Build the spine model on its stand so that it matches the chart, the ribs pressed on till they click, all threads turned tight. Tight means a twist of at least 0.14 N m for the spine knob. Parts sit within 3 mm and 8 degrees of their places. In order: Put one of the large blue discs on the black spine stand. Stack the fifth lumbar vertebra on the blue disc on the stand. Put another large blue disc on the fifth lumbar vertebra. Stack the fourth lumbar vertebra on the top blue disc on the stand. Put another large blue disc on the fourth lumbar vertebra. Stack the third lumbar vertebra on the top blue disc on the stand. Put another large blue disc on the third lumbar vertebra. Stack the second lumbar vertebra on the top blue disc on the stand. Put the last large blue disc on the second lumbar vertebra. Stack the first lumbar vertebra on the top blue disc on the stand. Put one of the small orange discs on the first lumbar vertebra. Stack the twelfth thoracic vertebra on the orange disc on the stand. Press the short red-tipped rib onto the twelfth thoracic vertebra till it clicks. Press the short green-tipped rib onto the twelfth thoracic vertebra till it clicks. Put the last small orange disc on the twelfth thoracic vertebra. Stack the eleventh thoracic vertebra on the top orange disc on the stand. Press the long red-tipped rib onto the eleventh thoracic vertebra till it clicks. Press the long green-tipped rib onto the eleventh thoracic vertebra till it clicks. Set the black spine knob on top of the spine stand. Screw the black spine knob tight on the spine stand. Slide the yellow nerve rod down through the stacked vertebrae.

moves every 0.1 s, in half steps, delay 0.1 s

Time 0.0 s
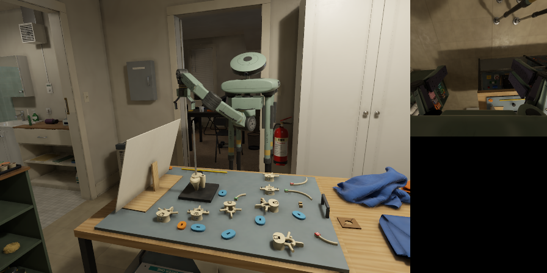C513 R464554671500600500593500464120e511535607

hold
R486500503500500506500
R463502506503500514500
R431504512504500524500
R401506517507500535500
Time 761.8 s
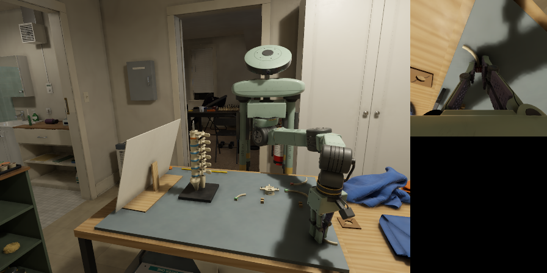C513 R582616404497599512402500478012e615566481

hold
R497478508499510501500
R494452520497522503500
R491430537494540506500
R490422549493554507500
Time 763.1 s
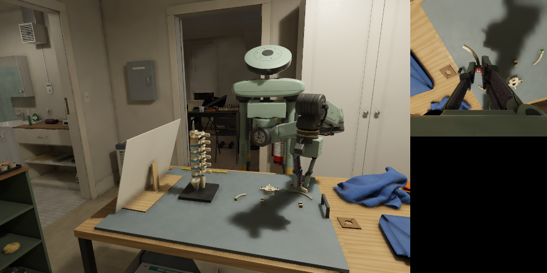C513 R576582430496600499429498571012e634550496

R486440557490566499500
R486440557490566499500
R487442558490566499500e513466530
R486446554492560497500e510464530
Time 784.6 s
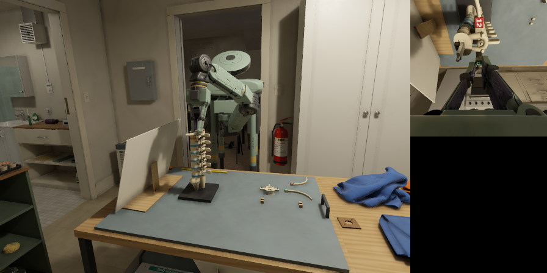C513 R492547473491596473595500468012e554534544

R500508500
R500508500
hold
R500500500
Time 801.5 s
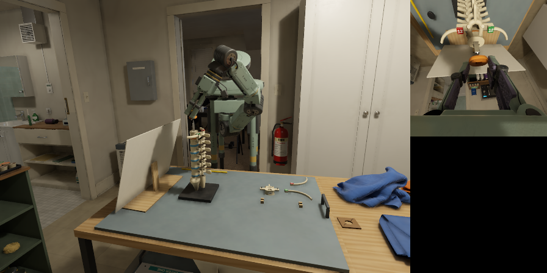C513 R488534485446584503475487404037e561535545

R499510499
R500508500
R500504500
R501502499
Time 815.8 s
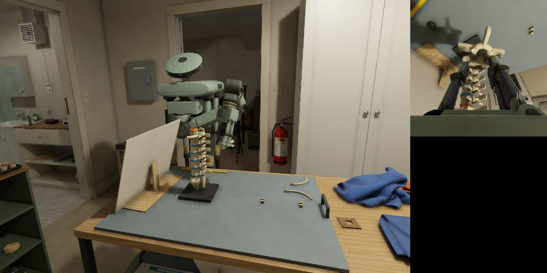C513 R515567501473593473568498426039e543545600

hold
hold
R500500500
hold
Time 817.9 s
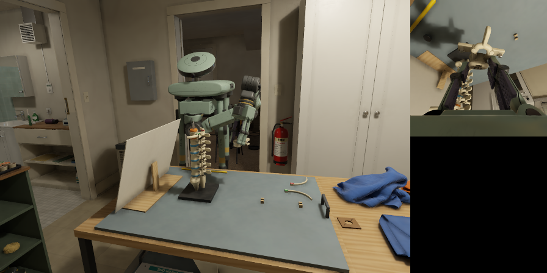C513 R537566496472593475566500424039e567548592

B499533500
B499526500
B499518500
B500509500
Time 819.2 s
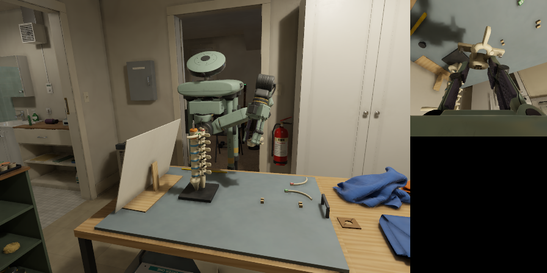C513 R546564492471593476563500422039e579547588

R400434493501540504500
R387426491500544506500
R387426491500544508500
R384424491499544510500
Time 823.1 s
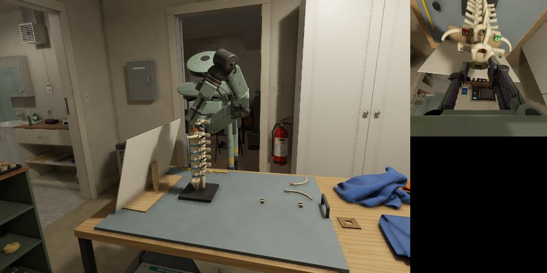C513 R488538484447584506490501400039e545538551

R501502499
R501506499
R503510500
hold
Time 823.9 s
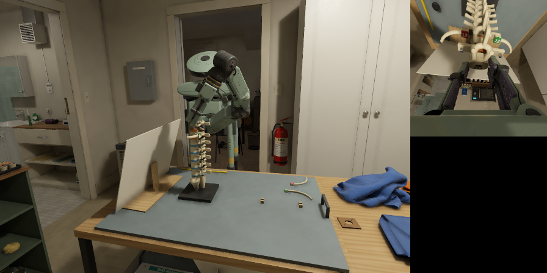C513 R488539484447585506490501400039e546539551

R500520500
R500516500
R500510500
R500504500500500500515
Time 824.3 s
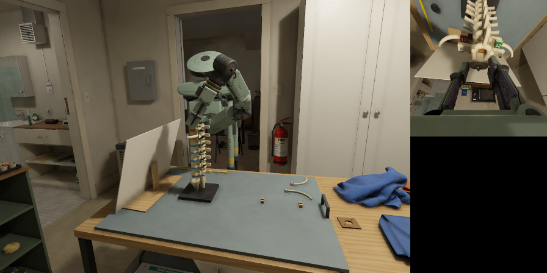C513 R488543484447585506491501400039e548541551

hold
hold
hold
hold
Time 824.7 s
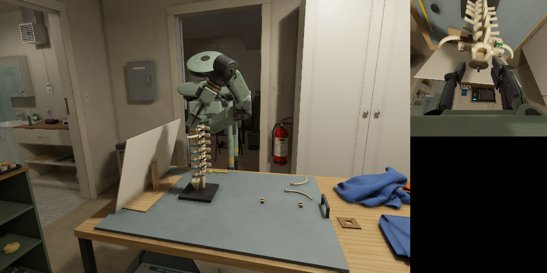C513 R488543484447585506491501400054e548541551

hold
hold
hold
R497500500
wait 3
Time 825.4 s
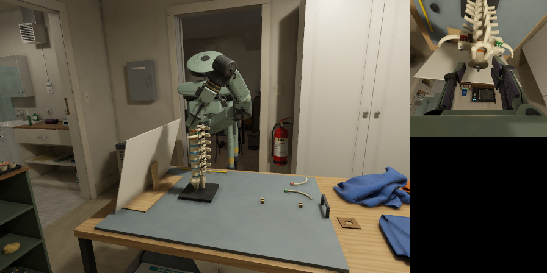C513 R488543484447585506491501400054e548541551

R516480499
R535462496499500501497
R569464496494500503500
R598486496486500506490
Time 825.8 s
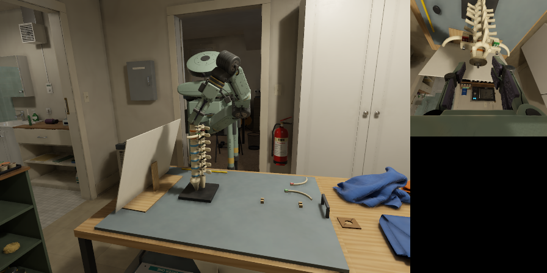C513 R495537484446584504490499400051e547538552

R615522499477502511500e582544543
R619550503467502515489e609576558
R613566506465502515500
R615572508465502515491
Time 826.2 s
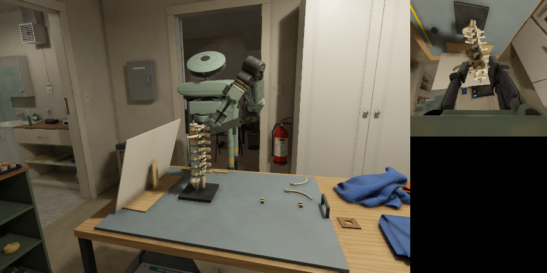C513 R519546484439578488491477403037e567551564

R607572509473502510500
R609578510482502504495
R609580510490500496500
R607584512499500490500
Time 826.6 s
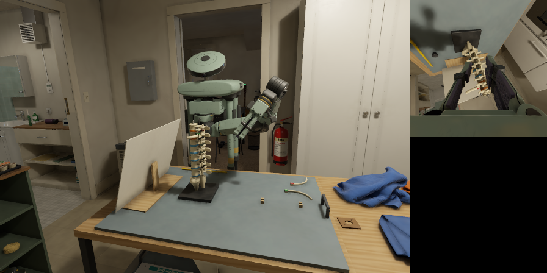C513 R541561486436573477491463408029e578567575

R606584513506500486500
R606586513511500483497e510500521
R603584513514500480500e504486513
R606588516517500477500e501474507
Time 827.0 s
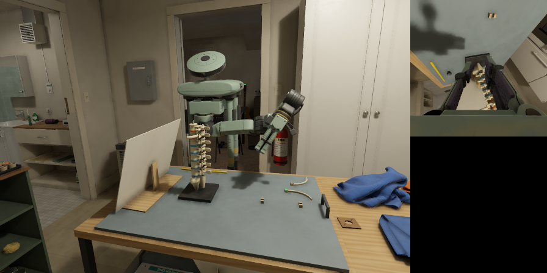C513 R563579488444581482487469406026e581568579

R606588516521500476500e494476494
R605588515523498475500
R602586515523498472500
R596584515523498472500
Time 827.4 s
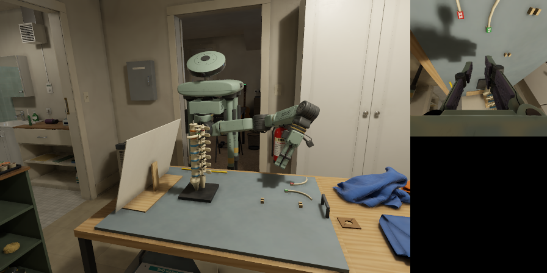C513 R585597492458591495484487402026e579566576

R578566510521498476500
R558548507516500482500
R528524503509500489500
R510510501
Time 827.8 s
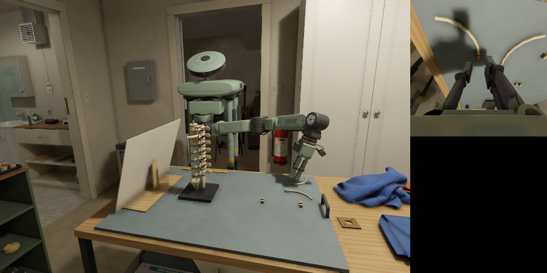C513 R597608493469595505483499401026e576566570

hold
hold
hold
R497514497499502499500
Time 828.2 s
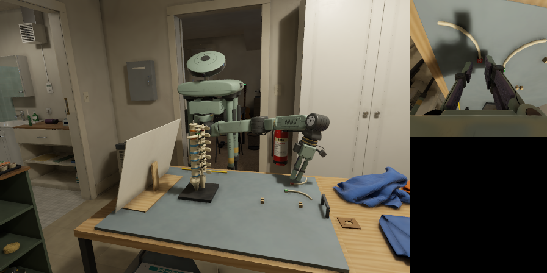C513 R597608493470595505483500401026e575566569

R497530494
R499538496500502497500
R500530497
R499518499
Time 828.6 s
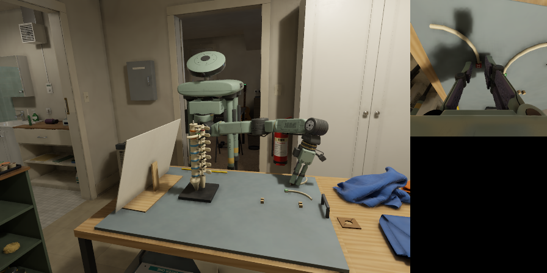C513 R597615493472596506482500402026e576569570

hold
hold
hold
R500500500500500500474
hold
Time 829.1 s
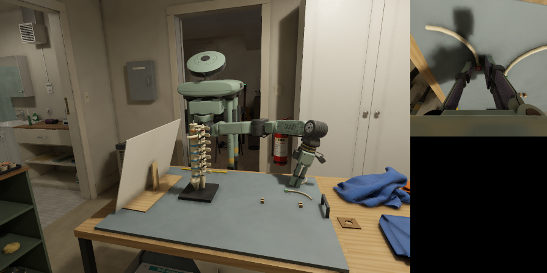C513 R597615493472596505482500402026e576570570

hold
hold
hold
hold
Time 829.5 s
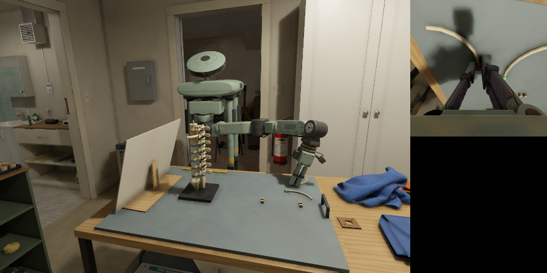C513 R597615493472596505482500402012e576570570

hold
hold
hold
hold
R494476500496508501500
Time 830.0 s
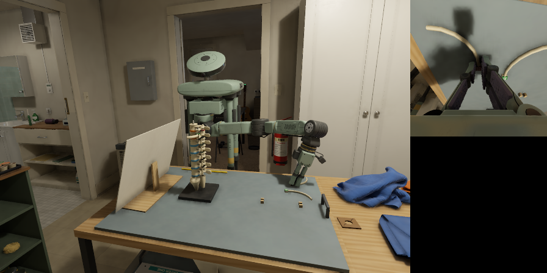C513 R597615493472596505482500402012e576570570

R486452497490520501500
R472434494484536501500
R459432493477550503500e504464516
R453432490475558503500e503462520
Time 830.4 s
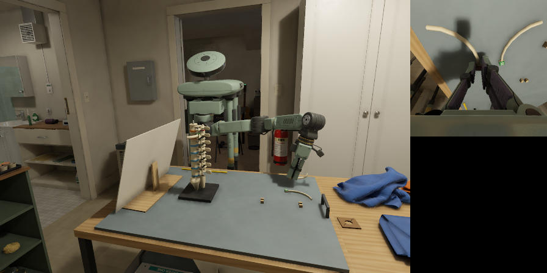C513 R592604491472596502460490409012e577564573

R453438493475560503500
R453444490473562501500
R453450490473560501500
R452448491472562500500
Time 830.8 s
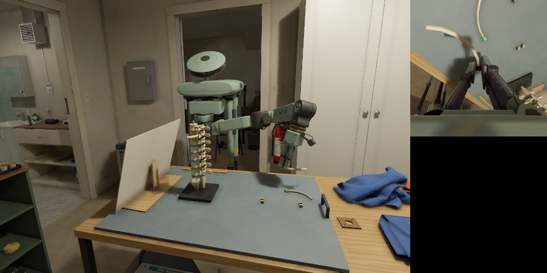C513 R582592490471595496426475438012e577560575

R453450493472560500500
R455452491473560498500
R453454490472560497500
R453456490473560496500
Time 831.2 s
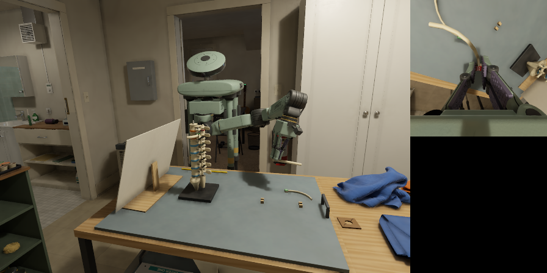C513 R572582488469595490407468481012e577557577

R455456491473558496500
R453456493472558494500e496474507
R452458491470560493500e496472507
R453458493472558491500
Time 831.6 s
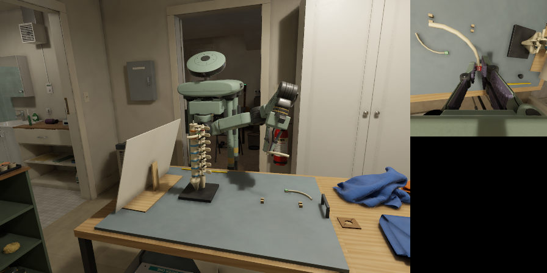C513 R563573486468594484408473528012e576553577

R453460493473558490500
R453462493473558487500
R453460493473560487500
R453462493473560487500
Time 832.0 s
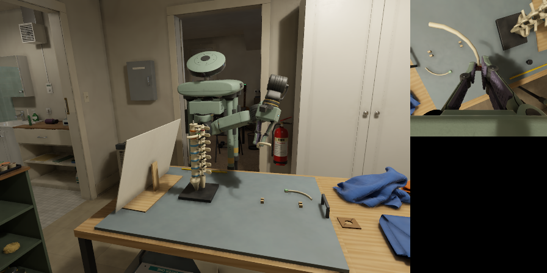C513 R553564485469593480427490567012e575552576

R455464494475558486500
R453466496473558484500
R452464497475558483500
R455468497475558483500
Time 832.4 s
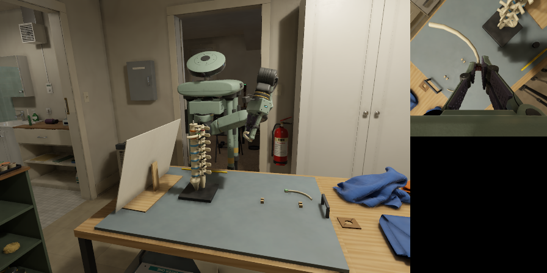C513 R543557484470592475461511591012e573550574

R455468497476558482500
R455470497476558479500
R452470497477558477500
R452470500477558477500
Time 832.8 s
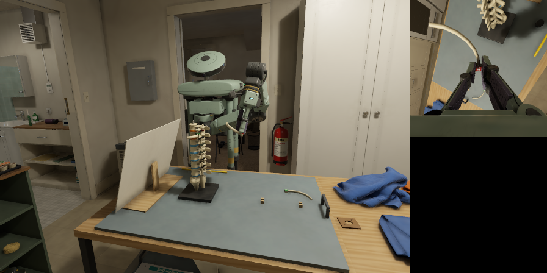C513 R535551483472592472499528596012e571549571

R455472500479556479500
R455474500479558476500
R455474500480558474500
R453476501482558473500
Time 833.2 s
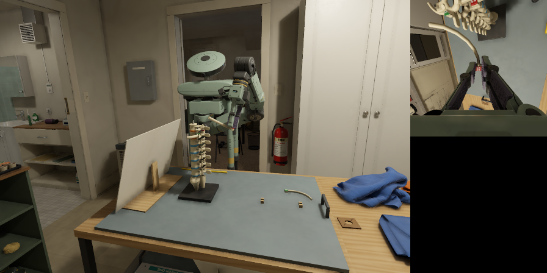C513 R524545483476592469547539579012e567545567

R453476501482558473500
R452478503485558473500
R455478503485558473500
R453478501485558473500
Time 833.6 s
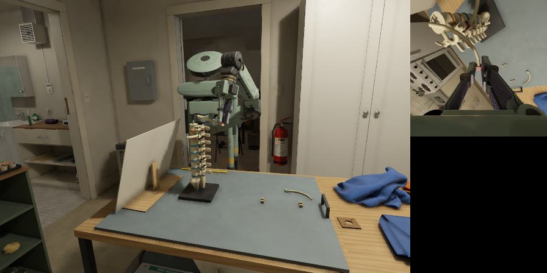C513 R516541484480592467578535552012e563543564

R453478501486558472500
R453478501486558472500
R455478503487558470500
R455480503487558470500
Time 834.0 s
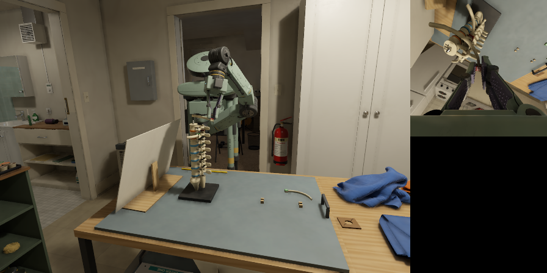C513 R506536484484592465597521512012e557539561

R456482501489556472500
R465488501492544477500
R476494501494532483500
R487498501497518492500
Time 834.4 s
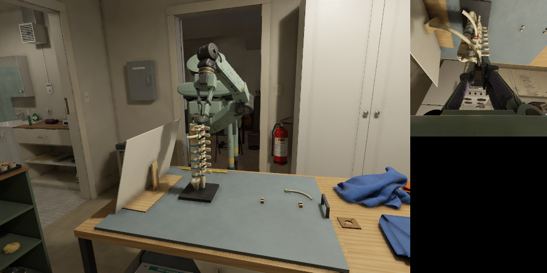C513 R498533485489592463597502476012e551536557

hold
hold
hold
R518508516500504506500
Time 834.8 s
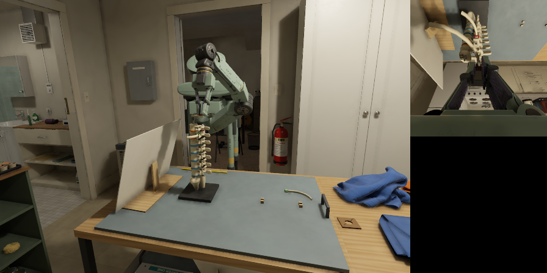C513 R497533485489592463596499470012e550535557

R539518534500508511500
R566538550501512516500
R578562555503514517500e594570564
R575592547506512514500e592578570
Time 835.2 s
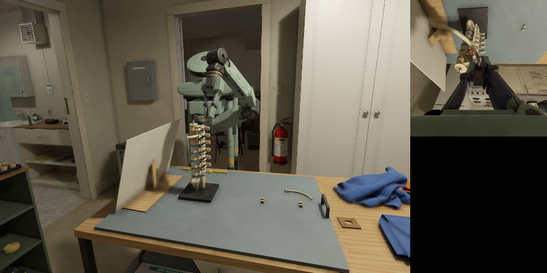C513 R508540493478591464593508463011e566546565

R559612531506508509500e573564571
R542630511507502501500e555560555
R531634497509498494500
R520632486507494490500
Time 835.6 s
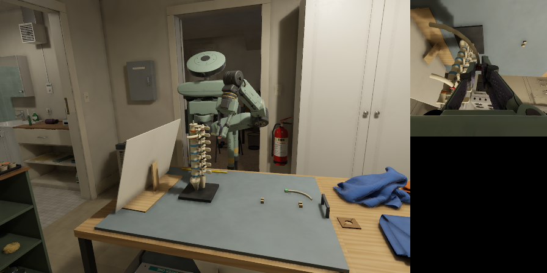C513 R518565497475592469592512462011e578560576

R513634479506492486500
R510636479506492486500
R509634480506492486500
R509630480503492489500
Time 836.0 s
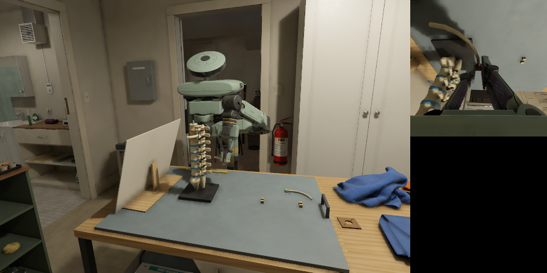C513 R520593492486595472594504467011e580570576

R507624482501492490500
R506598489501494493500
R503568494
R501532499
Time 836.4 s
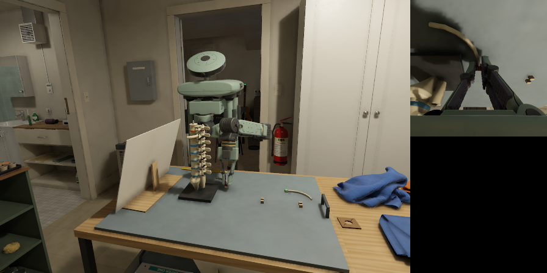C513 R521613490492596473596500471012e580577576

R500512500501500499500
hold
hold
R500502500500500500513
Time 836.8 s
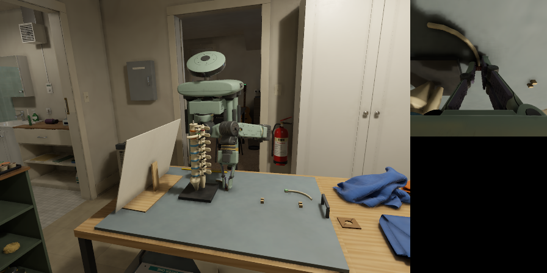C513 R521615490492596473596499471012e580579576

hold
hold
hold
hold
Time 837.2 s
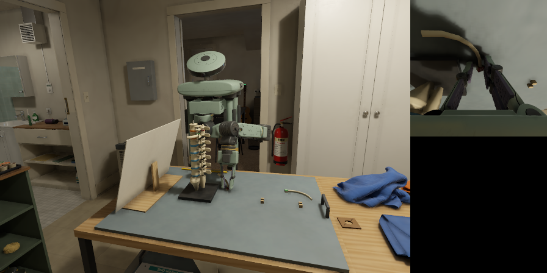C513 R521616490492596473596499471025e580579576

hold
hold
hold
R500484500
R500470500
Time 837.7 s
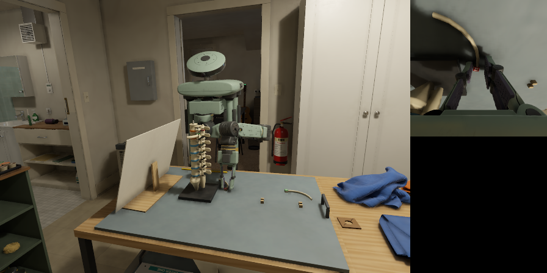C513 R521616490493596473596499471025e580579576

R500460500
R500464500499498501500
R500478500
hold
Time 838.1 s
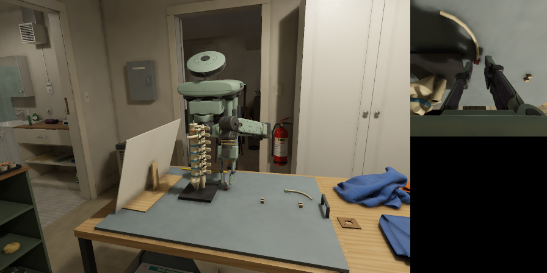C513 R521608490492596472596500472025e580575575

hold
hold
R500500500500506500500
R499500499500514500500
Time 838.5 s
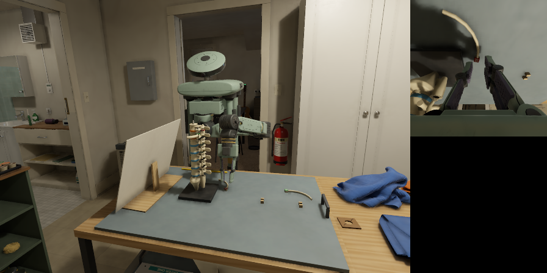C513 R521608490492596472596500470025e580575575

R499500499500524500500
R497498500500530500500
R497498500500526500500
R499498499500520500500
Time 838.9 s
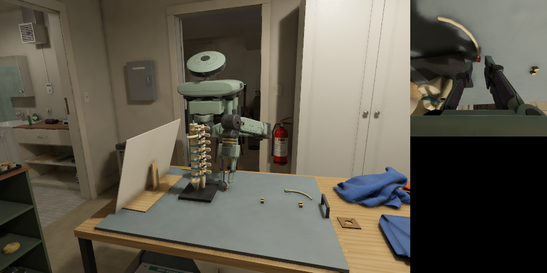C513 R521607490487596474589500454025e580576575

hold
R500500500500504500500
hold
hold
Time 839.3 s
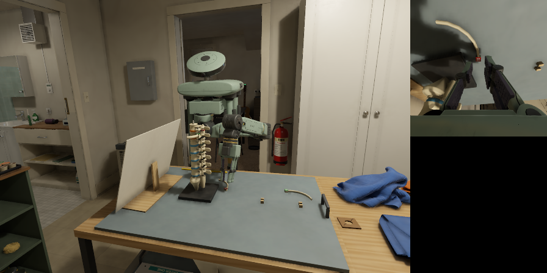C513 R521607490486596475586500449025e580577575

R499518501
R499536501
R500542503
R501534501499500501500
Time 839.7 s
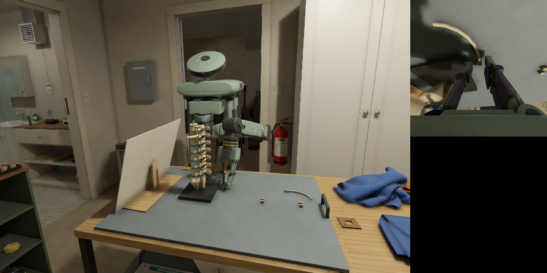C513 R521612490486596475586500449025e580579575

R500520500
hold
hold
R500500500500500500475
hold
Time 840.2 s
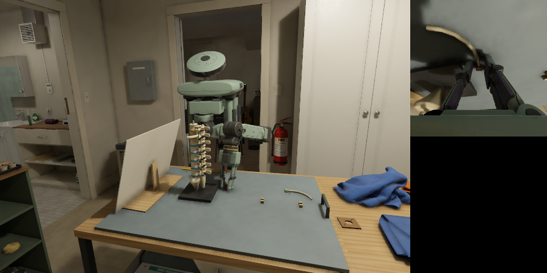C513 R521615490485595474586500449025e580581577

hold
hold
hold
hold
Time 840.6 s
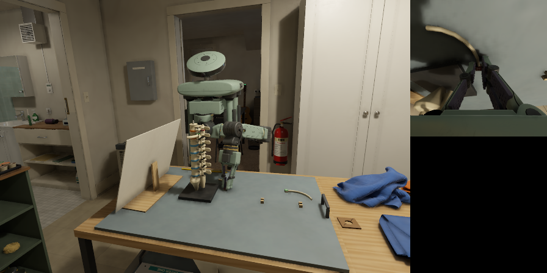C513 R521615490485595474586500449013e580582577

hold
hold
hold
hold
R499476501499500501500
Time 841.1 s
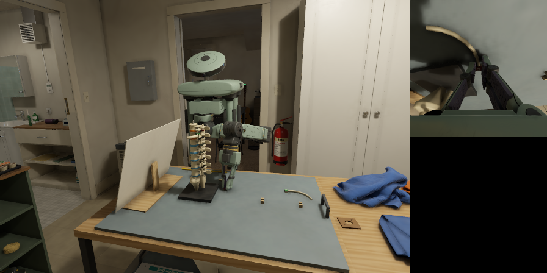C513 R521615490485595474586500449012e580582577

R500446503496498501500
R501408507490496507500
R501386510483492511500
R503370511477490517500
